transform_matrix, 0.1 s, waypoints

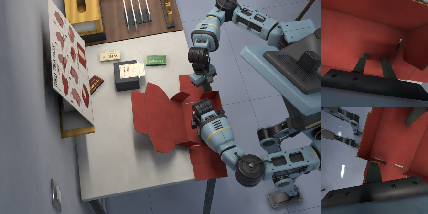R 449 -200 861, -16 27 -95, 90 44 -3, 0. L 518 -18 815, 1 0 -100, 6 100 0, 42. Base. Camera 766 784 2468, -5 -51 -86, -98 18 -5
right matrix: -0.410 0.898 -0.161 0.449 0.856 0.439 0.271 -0.200 0.314 -0.027 -0.949 0.861; gripper: 0.000
left matrix: -0.998 0.059 0.006 0.518 0.059 0.998 0.001 -0.018 -0.006 0.002 -1.000 0.815; gripper: 0.042
base: 0.000 0.000 0.000

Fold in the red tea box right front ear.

right matrix: -0.420 0.898 -0.127 0.451 0.855 0.439 0.277 -0.170 0.304 0.008 -0.953 0.855
left matrix: -0.999 0.054 0.000 0.518 0.054 0.999 -0.002 -0.018 0.000 -0.002 -1.000 0.803
